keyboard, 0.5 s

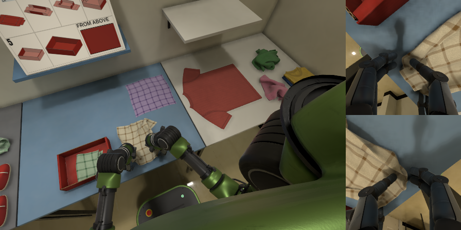R -79 817 269, 1 100 0, 94 -1 -35, 27, tips 0 -22 146, 12 21 147, -12 21 146. L -201 817 213, 0 100 -1, 23 1 97, 26, tips 0 22 146, 12 -21 147, -12 -21 146. Base. Camera 842, 0 86 50, 100 0 0

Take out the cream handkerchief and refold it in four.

R> r28 w9 j1 x1 L> a5 r28 w8 x1
